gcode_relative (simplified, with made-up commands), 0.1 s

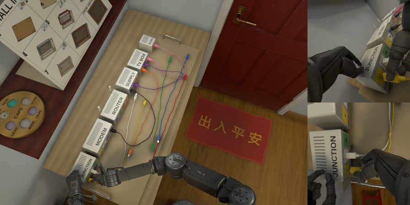R 625 136 52, 48 74 -48, 0 -54 -84, 2, tips 10 29 104, 14 49 106, 5 38 52, -9 36 47, -19 35 42. L 691 164 89, 42 -24 -88, -76 43 -48, 0, tips 14 -34 102, 13 -51 105, 6 -37 62, -8 -34 55, -18 -33 50. Base. Camera 309 81 1397, 26 -33 -91, -74 -67 3

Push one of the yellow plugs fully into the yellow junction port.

T1 G91 G1 X0.0 Y0.0 Z0.0 A0.0 B0.0 C0.0 S0.0
T2 G91 G1 X0.0 Y0.0 Z0.0 A0.0 B0.0 C0.0 S33.8
T2 M100 (thumb) -0.1 -2.0 0.3
